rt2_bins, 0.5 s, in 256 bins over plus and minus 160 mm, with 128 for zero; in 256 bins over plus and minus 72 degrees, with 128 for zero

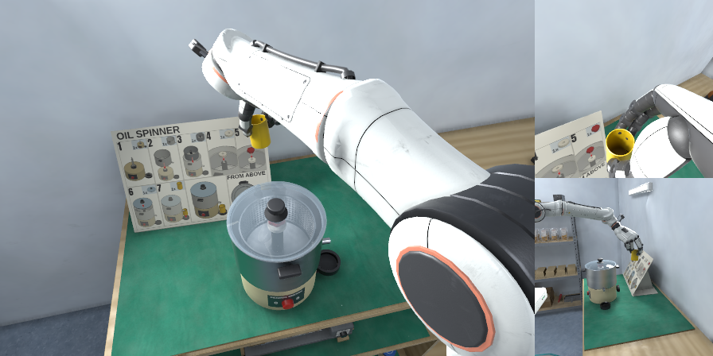R 786 221 328, 26 23 -94, 66 -75 0, 42, tips 22 34 176, 33 98 178, 9 98 177, -14 60 80, -31 59 72. Base. Camera 147 224 789, 70 -2 -71, -7 -100 -4

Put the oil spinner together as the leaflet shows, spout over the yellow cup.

0 116 40 143 132 128 163 204 128 128 128 128 128 128 128 128 128 128 128 128 128 128 128 128 128 128
